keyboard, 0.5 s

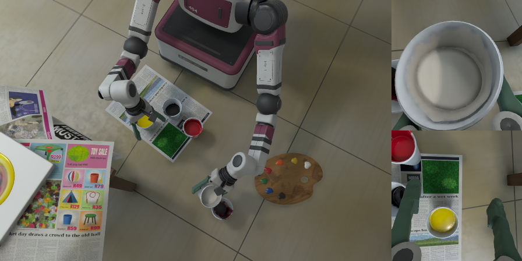R -180 1047 290, 26 91 -33, -78 0 -63, 100. L 23 1104 40, -63 61 -49, -77 -40 50, 71. Camera 1245, -1 97 26, 100 1 0

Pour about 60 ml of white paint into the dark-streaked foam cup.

L> r5 s14 i5 q7 j6 x1
